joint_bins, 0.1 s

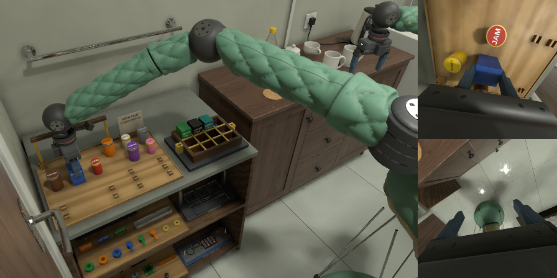R joints 83 44 -78 123 -91 99 -102, 631 -114 1019, 0 0 -100, 0 -100 0, 110. L joints 97 31 120 66 68 63 18, 560 1001 809, -1 0 -100, -95 -31 1, 49. Torso joints 649. Base. Camera -303 789 1609, 73 -22 -65, -26 -96 3

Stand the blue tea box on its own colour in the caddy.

128 128 128 128 127 128 128 255 132 131 134 128 119 123 131 105 130 128 128 128
